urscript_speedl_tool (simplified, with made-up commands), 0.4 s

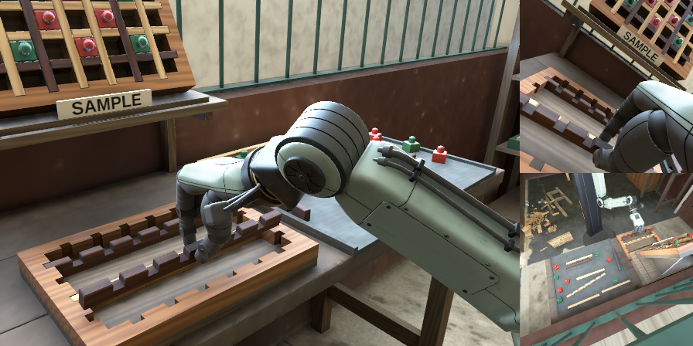R -75 317 531, -21 95 22, -59 -30 75, 2, tips 20 41 148, 22 69 150, 8 54 76, -13 51 67. Base. Camera 393, 1 37 93, 100 -3 0

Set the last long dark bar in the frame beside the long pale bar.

speedl(in_tool([-0.002, -0.025, 0.018, -0.09, 0.03, 0.05]), a=5)
rq_move(255)
set_thumb([0.000, 0.000, 0.000])
set_index([0.000, 0.000, 0.000])
set_middle([0.000, 0.000, 0.000])
set_ring([0.000, 0.000, 0.000])
set_base([0.000, 0.000, 0.000])
